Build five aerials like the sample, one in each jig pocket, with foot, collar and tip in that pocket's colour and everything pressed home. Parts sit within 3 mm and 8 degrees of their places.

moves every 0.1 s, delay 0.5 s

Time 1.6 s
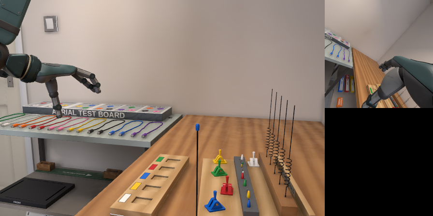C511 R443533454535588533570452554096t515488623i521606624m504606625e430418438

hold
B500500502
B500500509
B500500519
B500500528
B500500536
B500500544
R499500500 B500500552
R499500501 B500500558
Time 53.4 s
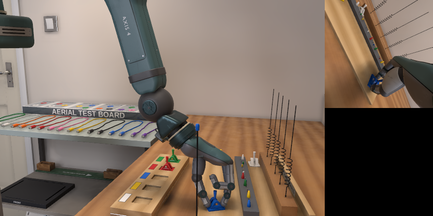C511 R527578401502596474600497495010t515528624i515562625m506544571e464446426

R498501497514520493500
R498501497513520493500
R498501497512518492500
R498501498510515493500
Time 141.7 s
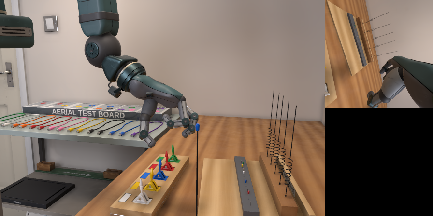C511 R507540396513587453599490508031t517513612i516575608m506544574e451409425

R530488538506497500500t500504500i500499500
R526495545506496500500t500499499i501495498m500500499
R524499548505496500500t500501500i500499500m499500500
R522500548505495500500t500503500m499500500
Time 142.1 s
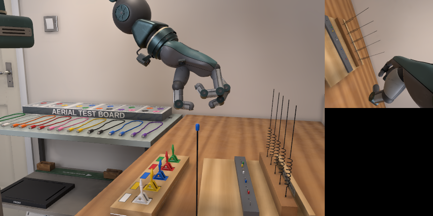C511 R523525393511591460599489501014t517525606i518564608m506544574e448402429

R522501549505495500500m500500501
R521504549505496501500t501504498i501496498m500500499
R520512546506497501500t501501500i500501500m501500500
R518522542506498501500i500501500
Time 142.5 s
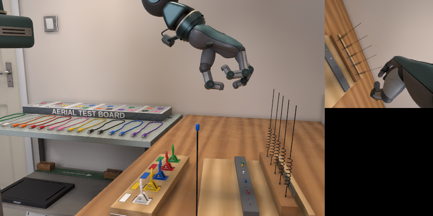C511 R536521410512595470599489505007t517529606i518560607m506543574e451402437

R515534533506500501500m500500501
R511543525505501501500
R508548518505502501500
R506549515505503501500
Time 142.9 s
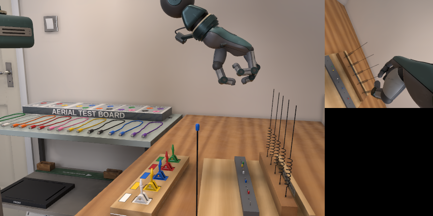C511 R545522431513597478599489510003t518533606i519559607m506543574e456406446

R505550514505503501500
R505550513504503501500
R505549513504503501500
R505547512504503501500
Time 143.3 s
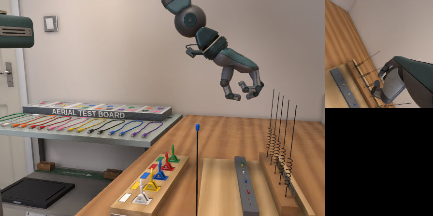C511 R551538444510598486599491509004t518533607i518561608m506543574e464421450

R503538508503502500500
R502528505502502500500
R501515502
hold
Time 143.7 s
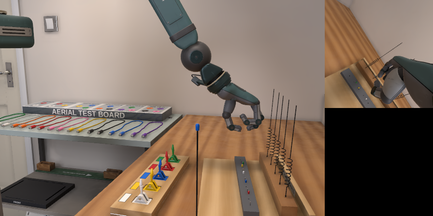C511 R553560450507599492600493504004t518533607i518561608m506543574e469441452

hold
hold
R496502505500499500500
R492504510
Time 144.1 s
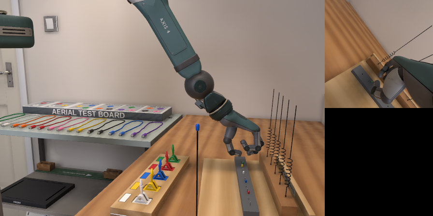C511 R555575453506600496600494500004t518533607i518561608m506543574e470454453

R493507509500499500500
R496510505500499500500
R498509502
R499504500
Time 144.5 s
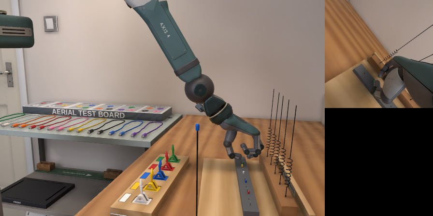C511 R554576454506600496600494501004t518533607i518561608m506543574e470454453

R499501498
R499500497500501500500
R499500496
R499499496t499500500
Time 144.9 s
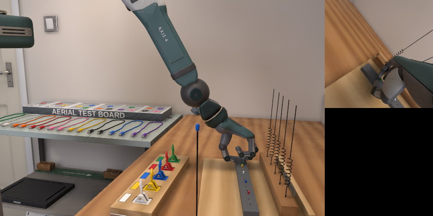C511 R552579456506600497600494502004t518533607i518561608m506543574e470456455

R498498496500501500500
R499497496
R501493496
R504489496
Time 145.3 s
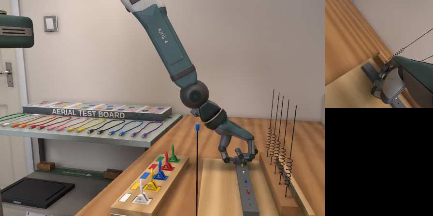C511 R552580455506600497600494501004t518533606i518561608m506543574e470456454

R507491495500501500500
R509495494
R506499496
hold
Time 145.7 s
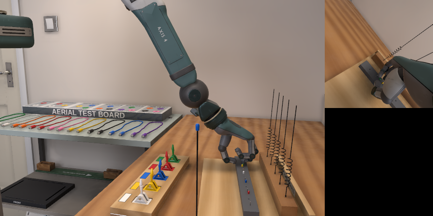C511 R552577453506600496600494500004t517533606i518561608m506543574e470454453

hold
hold
R500504501496495500500
R500508501492490499500
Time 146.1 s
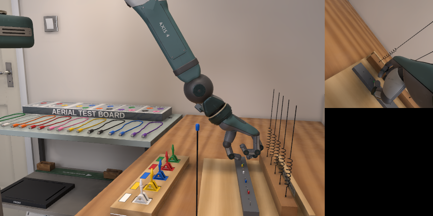C511 R554576451506600496600494499004t517533606i518561608m506543574e470454452

R500509501493491499500
R500508501495494500500
R500505501
R499503500
hold
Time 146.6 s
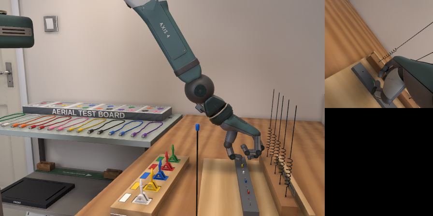C511 R554577451506600493600494505004t517533606i518561608m506543574e470455453

R500501500
hold
hold
Rt500504500i500495500
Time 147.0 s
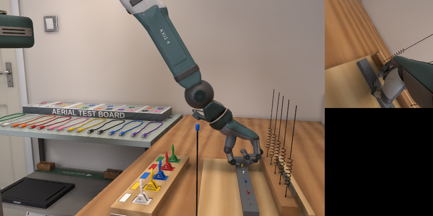C511 R555579451508599487599494513004t517533606i518561608m506543574e470458453

hold
Ri500495500
Ri500495500
Rt500501500
Rt500502500i500496500
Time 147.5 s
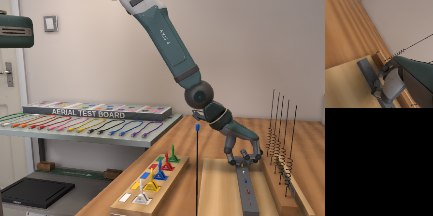C511 R554580451507599487599494513003t517534606i518560608m506543574e470458453

Rt500502500i500497500
Rt500504500
Rt501500500i500499500m500500499
Rm500500498
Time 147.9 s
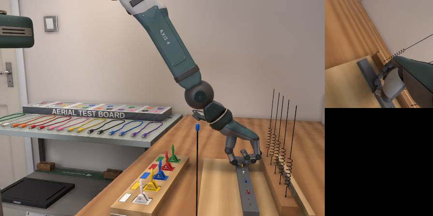C511 R555580451508599487599494513000t517538606i519554607m506543574e470458453

hold
Rt500500499m500500498
R499500500
R499499500
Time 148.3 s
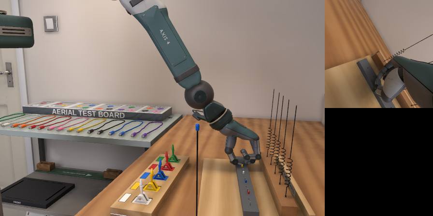C511 R554579451508599487599494513000t517539607i519553608m506543574e470458453

R500496500t500501500
R501492500
R500489500
R500488500
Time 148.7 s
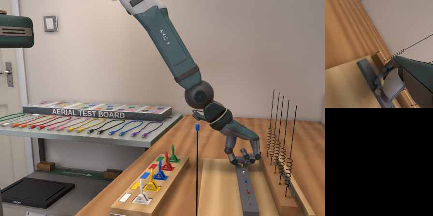C511 R554579451507599487599494513000t518538606i519552608m506543572e470458453

R500491500
hold
R500499500
hold
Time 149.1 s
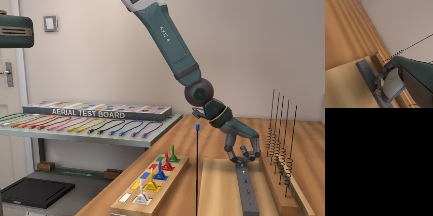C511 R554577451508599487599494513000t518538606i519552608m506543572e470455453

hold
R500489499499499499500
R500478495498498497500
R500470485493495493500
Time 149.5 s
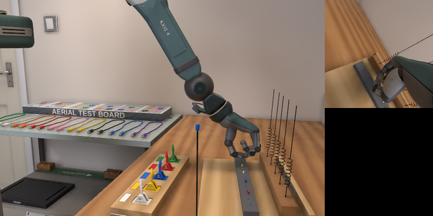C511 R554574451508599487599494513000t518538606i519552608m506543572e470452453

R500466475487492488500
R501466469483490485500
R501468467480491484500
R501469466479492484500
R501469467478493485500
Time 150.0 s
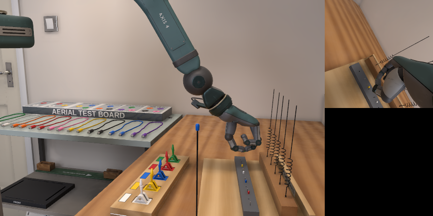C511 R555566448514597482598489517000t518538606i519552608m506543572e470445452

R500469466477494486500
R500470467476496486500
R500471467476497486500
R501472467476499487500
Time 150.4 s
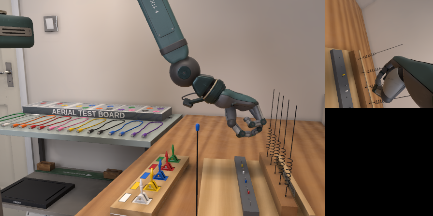C511 R556551434539583460590474535000t518538606i519552608m506543572e468436446

R501472467476500488500
R502474468476501489500
R508480469478503490500
R515487471482503492500
